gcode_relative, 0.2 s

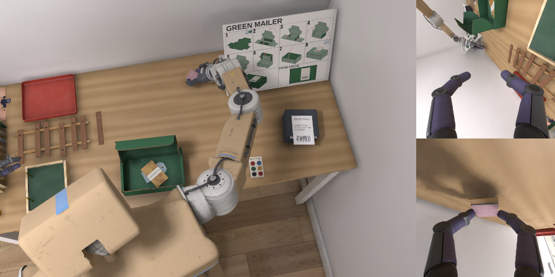R 561 -483 47, 55 25 -80, -40 92 1, 40, tips 0 -27 146, 0 30 146. L 447 200 251, 10 -94 -34, 19 35 -92, 57, tips 0 37 146, 0 -36 147. Base. Camera -152 -155 1438, 30 -17 -94, -48 -88 0

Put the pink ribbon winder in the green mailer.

T1 G91 G1 X-25.4 Y25.0 Z14.9 A1.7 B3.8 C-1.0 S25.5
T2 G91 G1 X0.0 Y0.0 Z0.0 A0.0 B0.0 C0.0 S57.6
